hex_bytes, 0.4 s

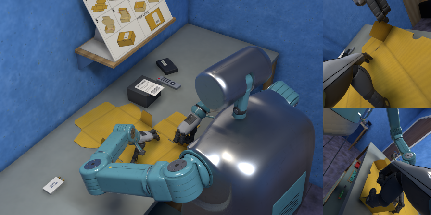R 73 1231 1192, -23 96 -13, -72 -26 -65, 2, tips 20 21 106, 20 33 76, 6 43 74. L -76 1291 1213, -4 100 4, -58 1 -81, 96, tips 15 37 106, 22 -130 107, 3 -131 108. Base. Camera 2138, 0 65 76, 100 1 0

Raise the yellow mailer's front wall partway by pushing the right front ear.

4FE8607AF800800800FAB80080080080080080080080080080080080080080080000080080080080080080080D7F87F5800800800
